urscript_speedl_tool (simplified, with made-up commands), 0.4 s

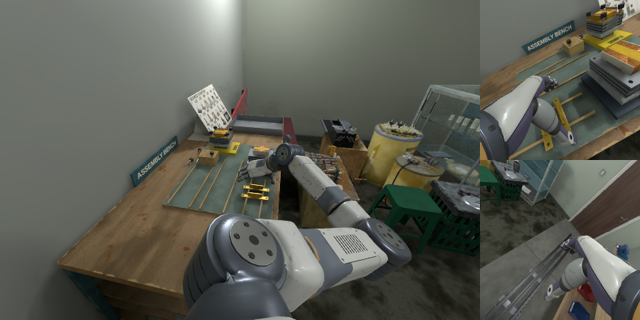R 570 281 -19, 0 100 0, 99 0 12, 96, tips 15 -12 123, 21 106 124, 4 106 125, -13 107 122, -28 104 102. L 70 490 654, 3 95 31, 96 7 -29, 96, tips 15 18 120, 21 -112 121, 4 -112 122, -12 -113 118, -28 -110 98. Base. Head 83 31. Camera 552, 0 52 85, 100 0 0

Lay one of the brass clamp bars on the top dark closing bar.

right: speedl(in_tool([0.000, 0.000, 0.000, 0.00, 0.00, 0.00]), a=5)
right: rq_move(0)
right: set_thumb([0.000, 0.000, 0.000])
right: set_index([0.000, 0.000, 0.000])
right: set_middle([0.000, 0.000, 0.000])
right: set_ring([0.000, 0.000, 0.000])
right: set_little([0.000, 0.000, 0.000])
left: speedl(in_tool([-0.026, 0.005, 0.029, 0.00, 0.00, 0.00]), a=5)
left: rq_move(0)
left: set_thumb([0.000, 0.000, 0.000])
left: set_index([0.000, 0.000, 0.000])
left: set_middle([0.000, 0.000, 0.000])
left: set_ring([0.000, 0.000, 0.000])
left: set_little([0.000, 0.000, 0.000])
set_base([0.000, 0.000, 0.000])
set_head([0.00, 0.00])
